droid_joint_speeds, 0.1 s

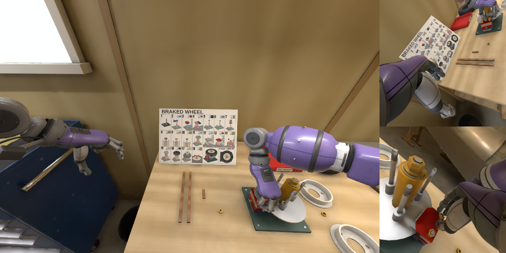R joints 100 46 -95 90 104 -107 -142, 400 -246 917, 0 0 -100, -99 -15 0, 18, tips 15 30 124, 24 63 126, 6 64 125, -10 41 66. L joints 63 81 -32 121 95 -66 -10, 422 270 1067, 0 0 -100, -70 71 0, 75, tips 15 -2 125, 24 -92 126, 7 -92 126, -10 -40 66. Torso joints 466. Base. Head 1 33. Camera 159 2 1374, 84 2 -54, 2 -100 0

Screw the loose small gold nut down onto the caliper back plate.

[-0.01, 0.01, 0.00, 0.02, 0.00, 0.01, 0.01, 0.85, 0.000, 0.020, 0.010, 0.000, -0.049, 0.000, -0.005, -0.023, 0.010, 0.000, 0.000, 0.000, 0.00, 0.00, 0.00, 0.01, 0.00, 0.00, 0.01, 0.23, 0.000, 0.000, 0.000, 0.000, 0.000, 0.000, 0.000, 0.000, 0.000, 0.000, 0.000, 0.000, 0.000, 0.000, 0.000, 0.00, 0.00, 0.00]
